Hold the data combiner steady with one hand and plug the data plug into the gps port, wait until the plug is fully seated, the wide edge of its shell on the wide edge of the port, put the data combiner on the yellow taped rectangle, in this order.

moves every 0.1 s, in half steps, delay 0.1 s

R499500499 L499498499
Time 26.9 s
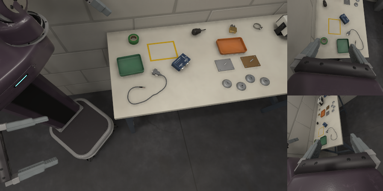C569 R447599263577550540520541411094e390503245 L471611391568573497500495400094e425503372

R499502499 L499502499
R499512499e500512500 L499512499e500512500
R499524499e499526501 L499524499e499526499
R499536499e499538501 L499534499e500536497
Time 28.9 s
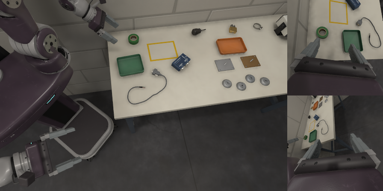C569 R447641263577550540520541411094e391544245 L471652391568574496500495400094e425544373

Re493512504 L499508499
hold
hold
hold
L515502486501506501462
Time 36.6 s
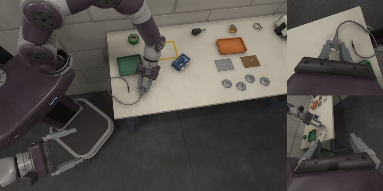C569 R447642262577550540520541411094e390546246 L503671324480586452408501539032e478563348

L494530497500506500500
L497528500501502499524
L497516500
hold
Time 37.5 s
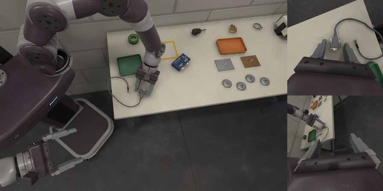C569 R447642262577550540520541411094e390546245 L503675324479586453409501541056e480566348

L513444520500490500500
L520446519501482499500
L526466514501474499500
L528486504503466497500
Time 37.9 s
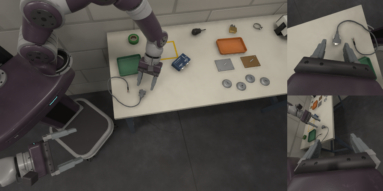C569 R447642262577550540520541411094e390546245 L507666328486586451405501530061e476560350

L530498500503462497500
L528500501503462497500
L527500502503464497500
L527498502502464496500
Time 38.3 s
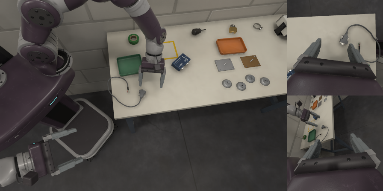C569 R447642262577550540520541411094e390546246 L514666328500587452400502503086e475559350

L528498504502464496500
L527498505502462496500
L525498507502462496500
L525496507502464496500
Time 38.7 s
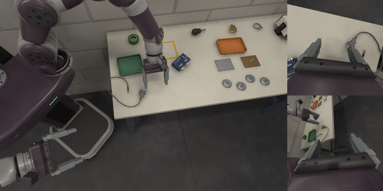C569 R447642262577550540520541411094e390546246 L520666329515588455403504476086e474558350

L527496508502464496500
L525498509502462496500
L525498509500462494500
L524496511500464494500
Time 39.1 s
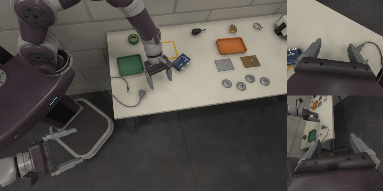C569 R447642262577550540520541411094e390546246 L526666331529587461413507451086e473557349

L524496514500464494500
R499500501500500500462 L524496514499462496500
R505502509499496499500 L524498514497462494500
R515504516497490497500 L522496515499464493500
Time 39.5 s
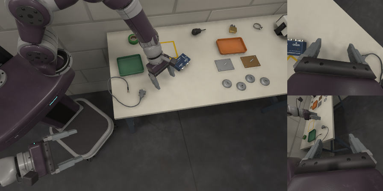C569 R448642263576550541521541411057e390546246 L531666334541586470430508429086e471558347

R526504525494484497500 L519496515500464494500
R533508532493478495500 L519496515500462494500
R538510538492476494500 L518496516499462493500
R542512543492474494500 L516496518499464493500
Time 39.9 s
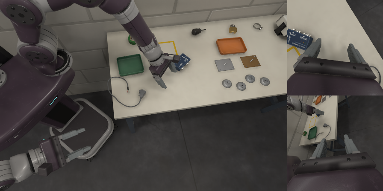C569 R455644270571550549534536413056e396549247 L535666338551584482452510413086e468560345

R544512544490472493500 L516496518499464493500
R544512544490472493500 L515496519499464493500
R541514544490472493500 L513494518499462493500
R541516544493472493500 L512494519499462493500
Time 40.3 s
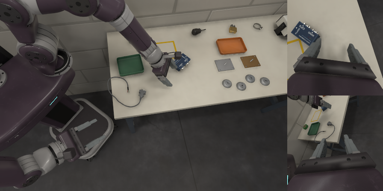C569 R464648279563551559553528420056e405553250 L539666342558582495477511403086e462565342

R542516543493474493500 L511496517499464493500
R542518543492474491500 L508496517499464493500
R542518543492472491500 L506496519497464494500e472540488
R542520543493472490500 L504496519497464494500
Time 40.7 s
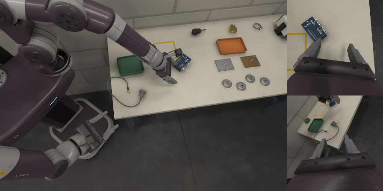C569 R474652288553551568569520431056e414560253 L541666345560579510504509400086e455575339

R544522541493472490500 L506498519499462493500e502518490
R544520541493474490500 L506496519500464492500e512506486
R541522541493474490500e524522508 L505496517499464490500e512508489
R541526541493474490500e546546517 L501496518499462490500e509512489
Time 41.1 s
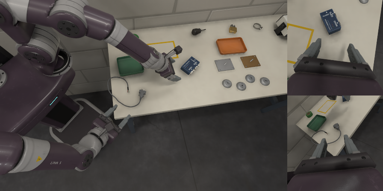C569 R484657297542552575583512445056e423569256 L543666349560576525531507405086e455578337

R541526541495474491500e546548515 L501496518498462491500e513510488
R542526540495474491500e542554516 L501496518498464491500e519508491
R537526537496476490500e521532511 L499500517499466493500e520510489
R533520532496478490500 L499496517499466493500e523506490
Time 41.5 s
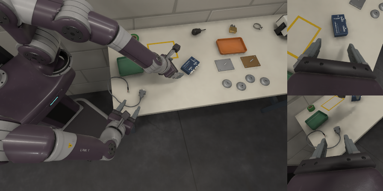C569 R493663306530553580592505462056e431579260 L544666353556573540555504416086e458579335

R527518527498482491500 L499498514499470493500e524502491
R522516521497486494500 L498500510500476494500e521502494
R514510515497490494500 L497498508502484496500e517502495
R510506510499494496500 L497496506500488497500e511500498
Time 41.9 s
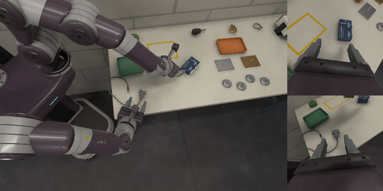C569 R498666311523553582596500473056e435587262 L544666356551571549569501428086e463580334

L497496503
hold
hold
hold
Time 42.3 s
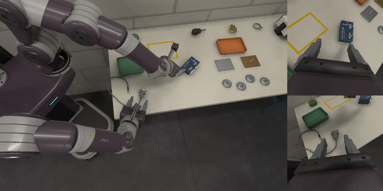C569 R499667311523553582596499473056e436588263 L544666356550571550571500430086e463580333

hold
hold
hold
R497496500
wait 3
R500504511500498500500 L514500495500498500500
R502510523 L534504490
